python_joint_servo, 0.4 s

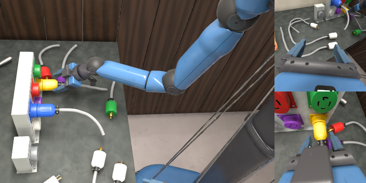R joints 38 8 77 14 -39 -39, 540 -534 893, 66 -33 -68, -20 -94 26, 62. L joints -8 -29 121 45 -47 120, 387 54 990, 61 -62 -50, -74 -67 -7, 94. Torso joints 802. Base. Camera 635 278 1909, -33 -53 -78, -93 34 16
right.servo_j([0.665, 0.132, 1.346, 0.236, -0.676, -0.688])
right.gripper.move(0.062)
left.servo_j([-0.139, -0.515, 2.109, 0.794, -0.828, 2.092])
left.gripper.move(0.094)
torso.move(0.802)
base.move(0.000, 0.000, 0.000)

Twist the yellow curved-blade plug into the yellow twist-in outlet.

right.servo_j([0.653, 0.051, 1.707, 0.165, -1.049, -0.559])
left.servo_j([-0.141, -0.513, 2.108, 0.791, -0.827, 2.096])
